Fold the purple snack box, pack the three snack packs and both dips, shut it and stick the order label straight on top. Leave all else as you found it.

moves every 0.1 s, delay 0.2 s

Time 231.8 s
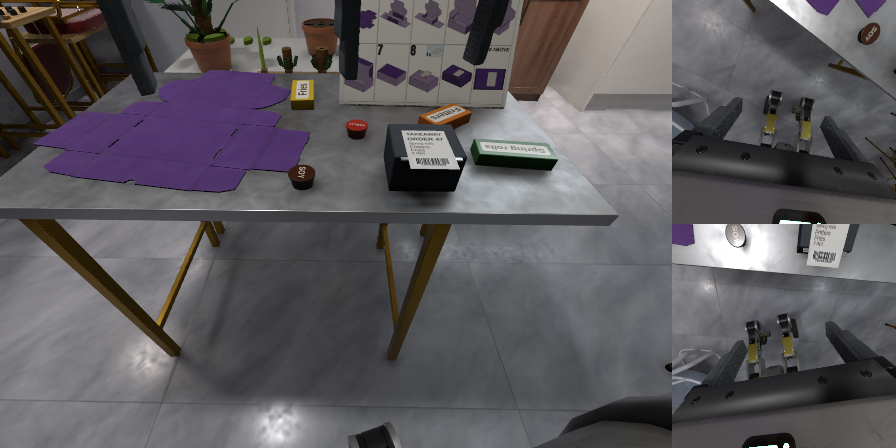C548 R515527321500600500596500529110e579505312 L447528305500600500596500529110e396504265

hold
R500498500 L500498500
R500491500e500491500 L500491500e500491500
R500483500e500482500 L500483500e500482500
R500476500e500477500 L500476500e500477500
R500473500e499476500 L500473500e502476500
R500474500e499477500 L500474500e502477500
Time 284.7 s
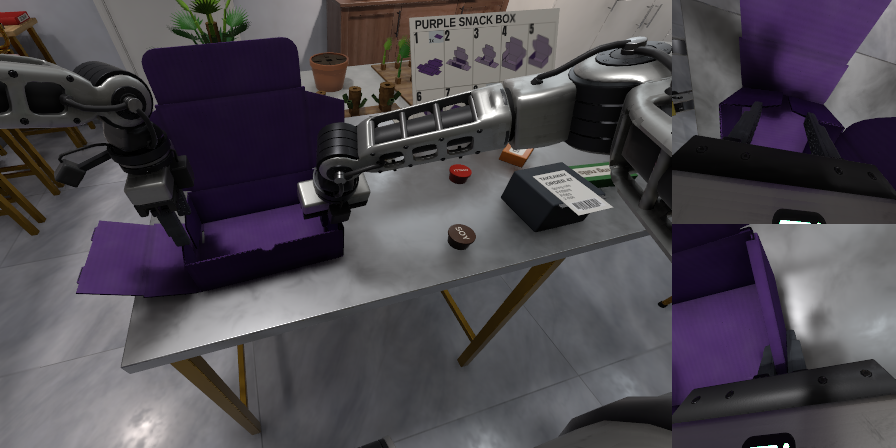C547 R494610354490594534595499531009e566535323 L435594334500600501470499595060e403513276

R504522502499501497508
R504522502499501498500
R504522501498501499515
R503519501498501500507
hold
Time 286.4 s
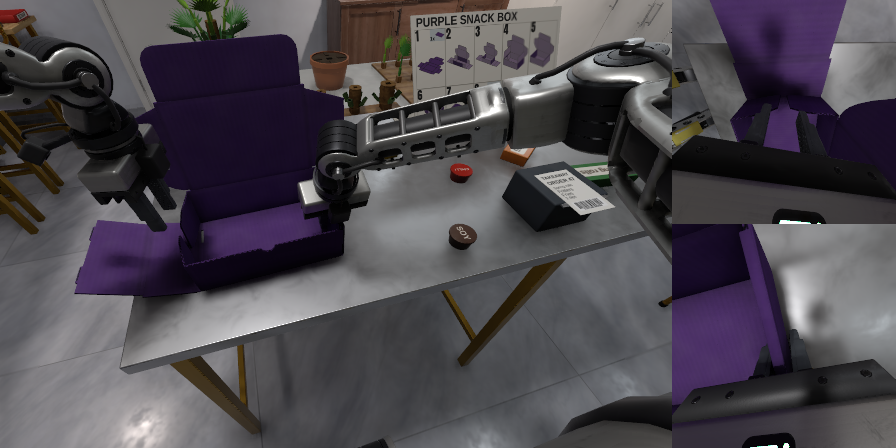C547 R495611353492595529595499531028e566535322 L430587332505600503501497600036e397512270

R500504501500500498540 L472497487504532497495
R500507500501500499540 L470501487505532498500
R500510499500500499518 L468505487505532499496
L466508486505532500500e485508478
Re495500501 L466509486505532500496
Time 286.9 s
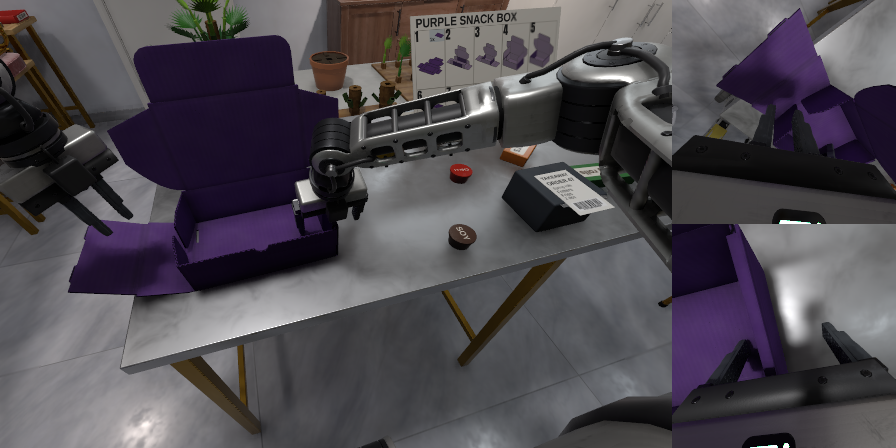C547 R495611354494596528595497530110e564535323 L415585326514599506556487582020e385516257

R501510499 L466508486505531500500
L468510487505529500500
L476519491504522499500
L484529495503514497500
L492538500502507496500
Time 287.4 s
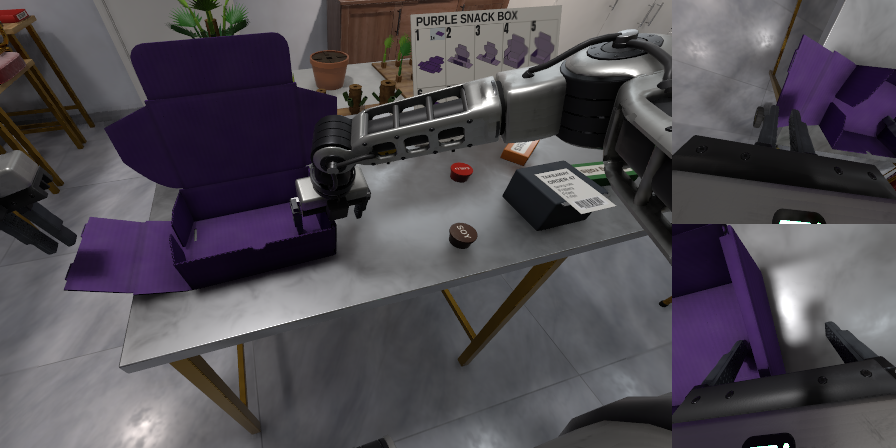C547 R495610354494596528595497530109e564533323 L398588318518598507590481539016e377521246

L499540503502502495503
L511526505502500496500e502508507
L519507507501500498506e503500507
L518487508e503494506
L510478505500500500520e501492501
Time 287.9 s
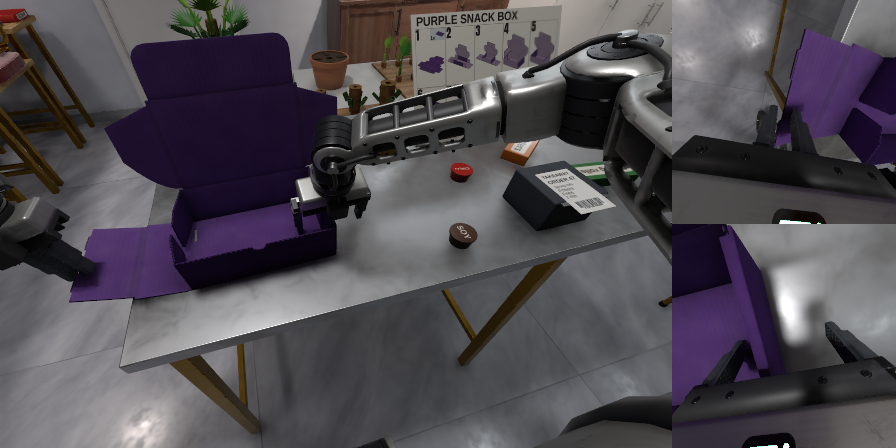C547 R495610354494596528595497530109e564533323 L396604318525596508592474530019e376529246

L508471505500500500500e501488499
L508470504499499501517e503485503
L513470506498500503500
L519471508498500504500
L526475510498500504500
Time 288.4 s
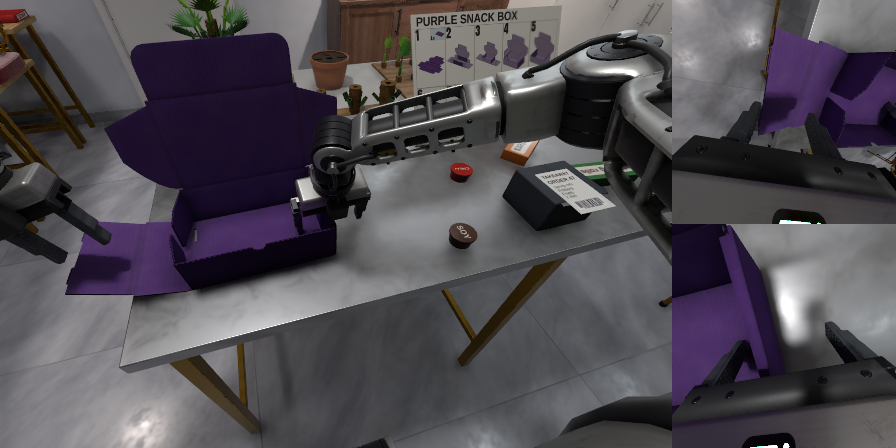C547 R495610354494596528595497530109e564533323 L403592321525596508592474530062e378524247

L532480511498500505500
L535485512499500505500
L535489513499500504500
L533496512499500503500
L531503511499500502500
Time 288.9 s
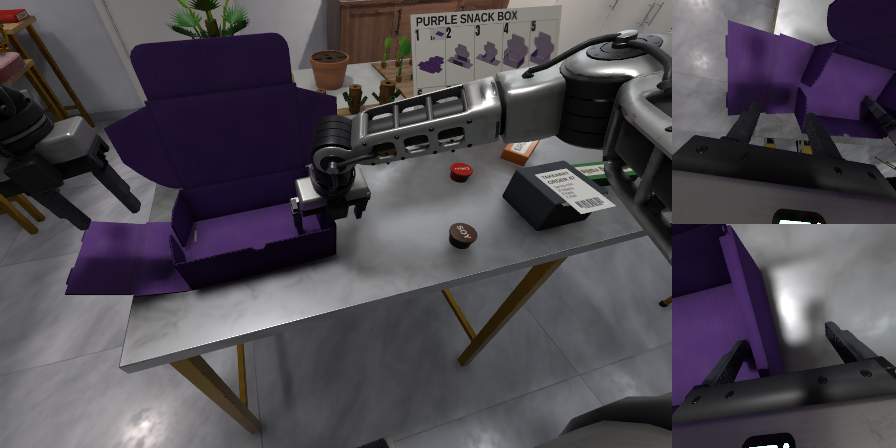C547 R495610354494596528595497530109e564533323 L419579326516599506594483530062e384516256

L529511510e517498520
L527517509
L522523508
L518527507
L515528506500500500500
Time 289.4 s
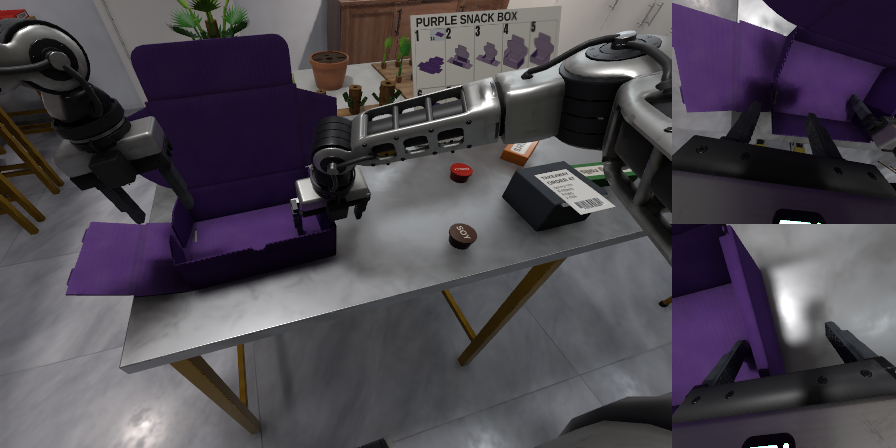C547 R495611354494596528595497530109e564534323 L435583331513599504594486530062e393515267

L513526505500500501496
L509523504503500504500
L505520503506499507496
L501518503510499510500
L498519505512499511492
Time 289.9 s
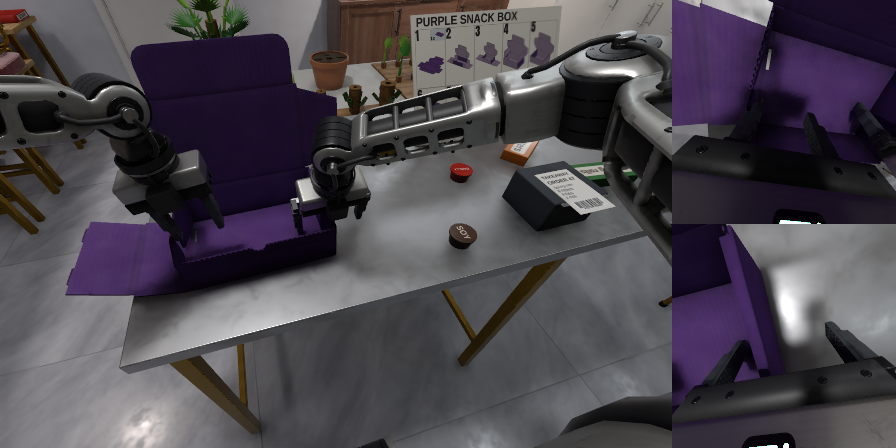C547 R495611354494596528595497530109e564534323 L442595334511599506595488530058e398520273

L496519505513499511500e507494504
L494519504512500509490e507496504
L494517503509500508500e504501503
L493514503506500507489e502507503
L493509502503500505500
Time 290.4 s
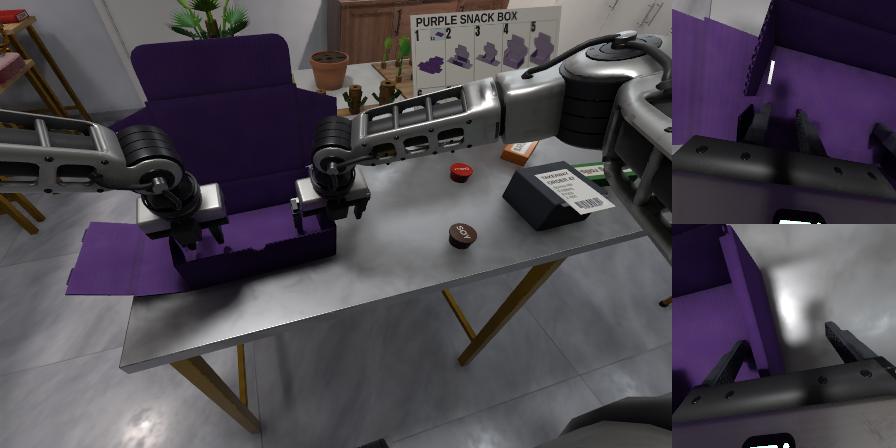C547 R495611354494596528595497530109e564533323 L441605335492596526595500531036e401518275

L493504500500500504475
L492502498499500503500
L492502498
L495504499
L498505500
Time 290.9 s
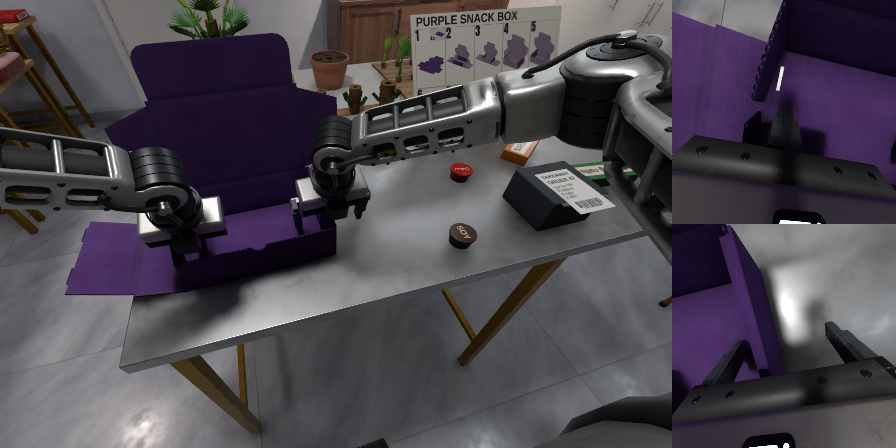C547 R495611354494596528595497530109e564533323 L437609335483594531595507531000e402520276

hold
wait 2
L500501501
L500505501
L500509501
L500511501500500499500
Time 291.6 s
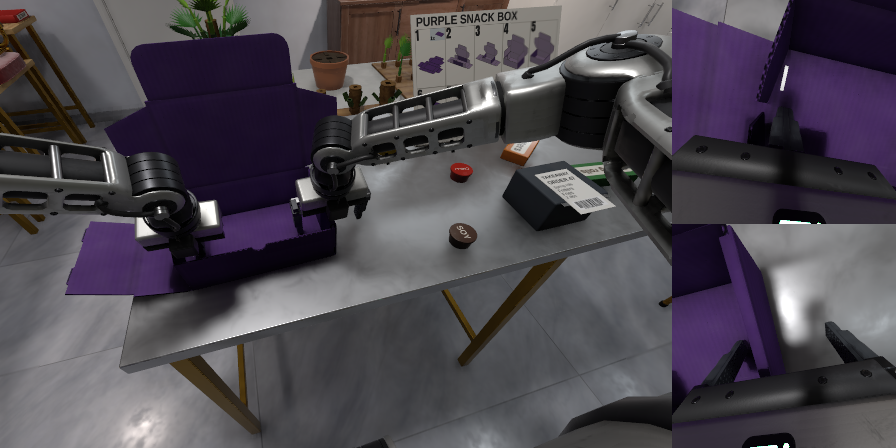C547 R495611354494596528595497530109e564533323 L436610335483594531595507531000e401520276

L500514501500500498500e497513500
R500510499 L500515501
L500515501499500499514
L500515501499500498507
L504516502500501496500
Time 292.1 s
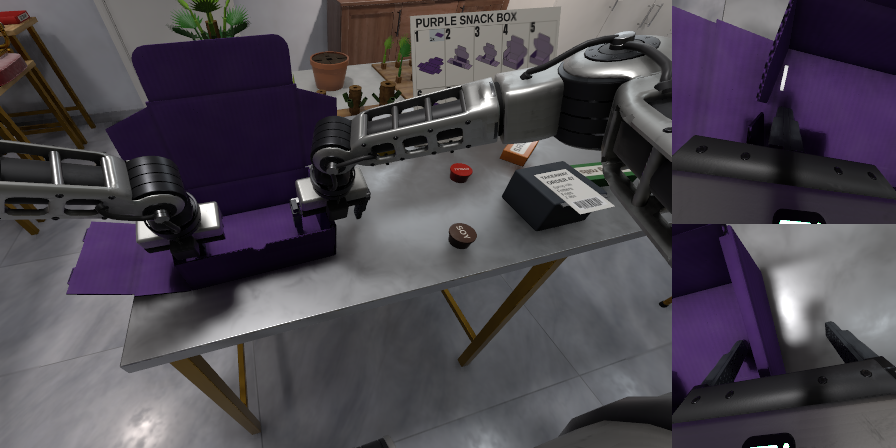C547 R495611354494596528595497530109e563534323 L436611336484593532595506531000e400522276

L504516502500501497500
L502516501500501497513
L502516501500500496500
hold
L505516501500501497500
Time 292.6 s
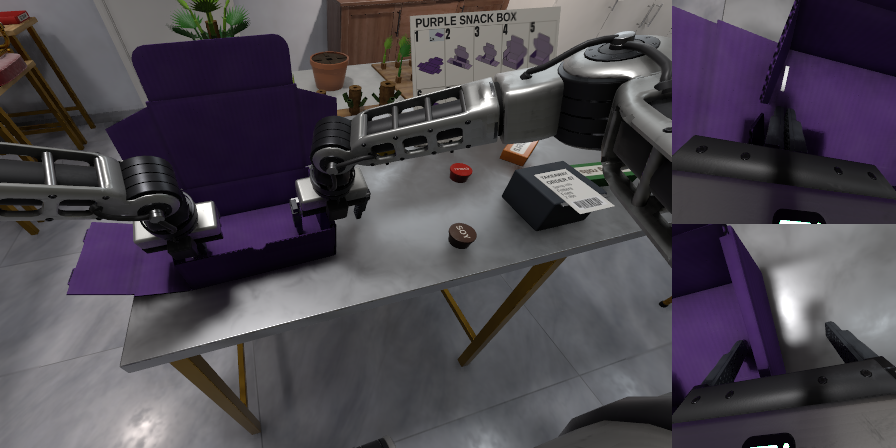C547 R495610354494596528595497530109e563534323 L435611336485594532595504531015e399523275

hold
hold
L499505500498501502484
L494497499497500505500
L492496500
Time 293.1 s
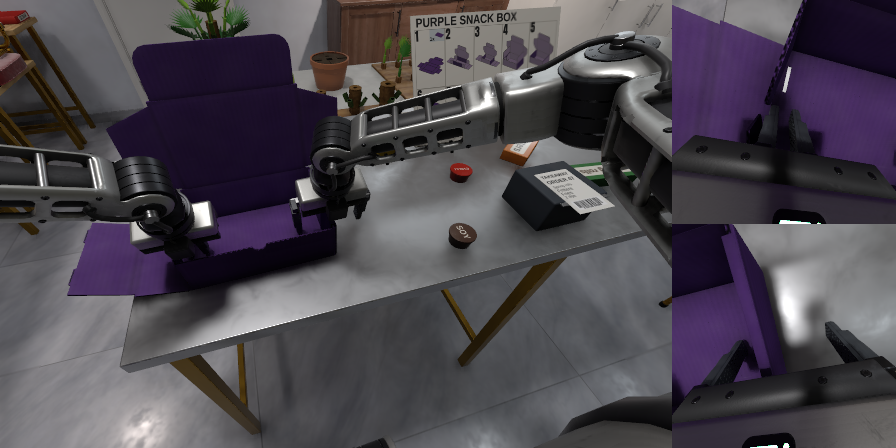C547 R494611354494596528595497530110e564534323 L435611336487594533595502531016e398523274

L496499501500500501500
R501510500 L498502500
hold
R502510500 L500501501
hold
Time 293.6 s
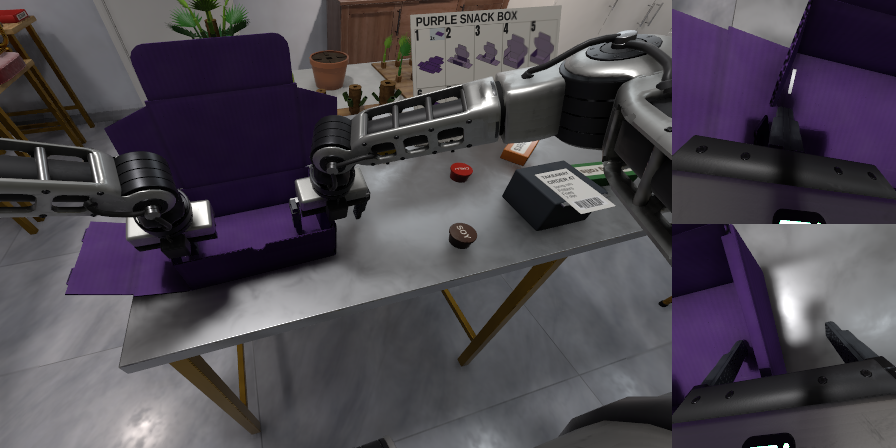C547 R494610353493596527595498531109e564533323 L433610334483594530595507531000e399521274

L501505501
L500510501
L500512501500500499500
L500514501500500498500
L500515501
